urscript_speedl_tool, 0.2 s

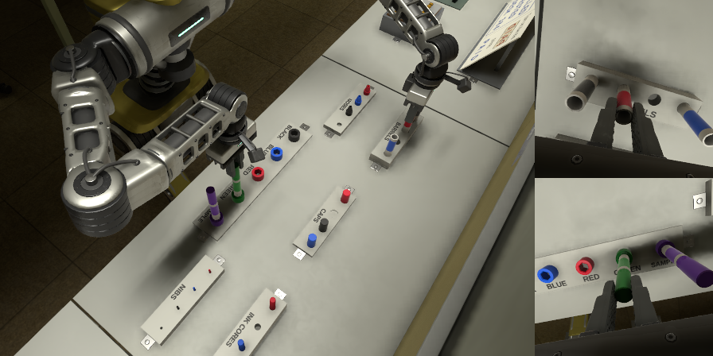R -73 765 524, 0 100 0, -60 0 -80, 18. L 380 815 727, 0 100 0, -54 0 -84, 18. Base. Camera 906, 0 84 54, 100 0 0

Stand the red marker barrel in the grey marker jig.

speedl(in_tool([0.000, 0.000, 0.000, 0.00, 0.00, 0.00]), a=5) # right
rq_move(226) # right
speedl(in_tool([0.004, 0.001, 0.003, 0.00, 0.00, 0.00]), a=5) # left
rq_move(219) # left
set_base([0.000, 0.000, 0.00])
